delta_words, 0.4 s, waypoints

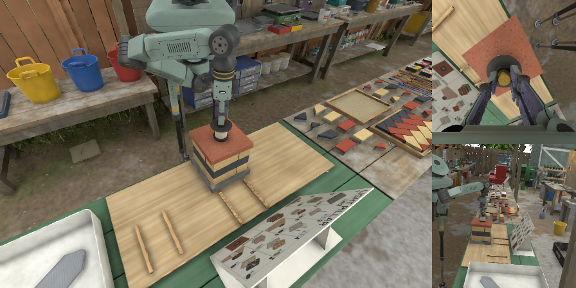R 24 421 558, -1 100 0, 5 0 100, 24. Base. Camera 715, 1 70 71, 100 -1 0

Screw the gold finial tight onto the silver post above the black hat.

R right 0 cw 3 close 24 B500500500
